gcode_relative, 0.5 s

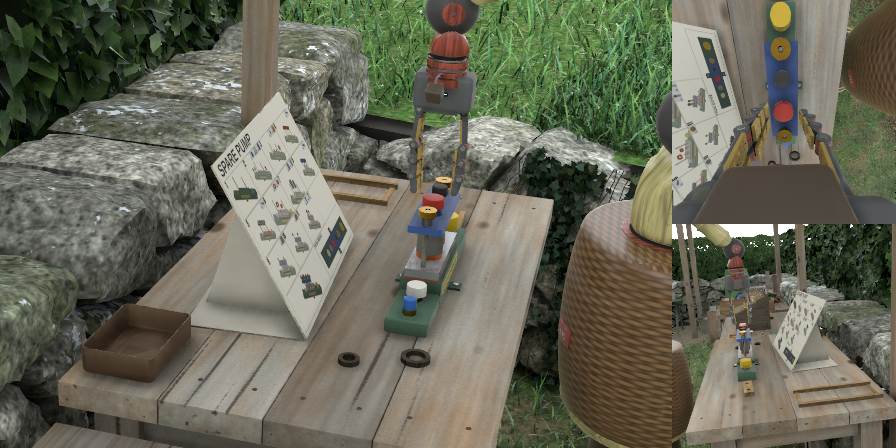R 431 -48 196, 1 0 -100, -94 33 -1, 49. Base. Camera 751 1636 804, -9 -92 -38, -100 8 5

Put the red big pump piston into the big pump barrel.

G91 G1 X-0.1 Y-0.5 Z80.2 A0.1 B0.3 C0.0 S88.6
